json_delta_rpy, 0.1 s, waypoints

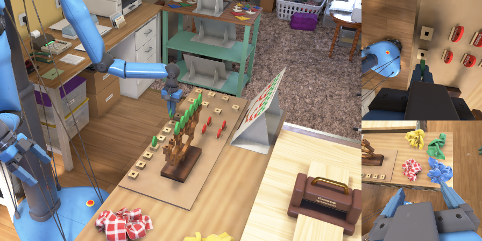R 389 -427 345, 61 16 -78, 26 -97 0, 94. L 496 372 110, 0 1 -100, 100 0 0, 9. Base. Camera 1136 -1088 1204, -30 75 -59, 92 39 3

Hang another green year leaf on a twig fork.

{"right": {"position": {"x": 0.3, "y": -0.8, "z": -0.5}, "rotation": {"roll": 0.1, "pitch": 0.2, "yaw": -0.1}}, "left": {"position": {"x": -2.3, "y": -58.3, "z": 33.4}, "rotation": {"roll": -1.0, "pitch": 0.2, "yaw": 0.0}, "grip": 0.00}, "base": {"forward": -0.6, "left": -0.6, "turn_left": 0.0}}
